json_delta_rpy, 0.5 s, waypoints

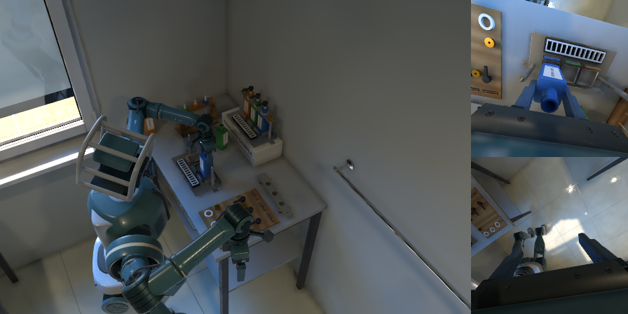R 362 -316 472, 0 0 -100, 0 -100 0, 110. L 346 425 154, -1 0 -100, -32 95 0, 49. Base. Camera 230 -1006 1640, 12 68 -72, 99 -16 1

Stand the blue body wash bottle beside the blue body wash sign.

{"right": {"position": {"x": 0.1, "y": -0.1, "z": -0.1}}, "left": {"position": {"x": -0.9, "y": 0.1, "z": -4.8}, "rotation": {"roll": 0.2, "pitch": -0.3, "yaw": 1.0}, "grip": 0.40}}
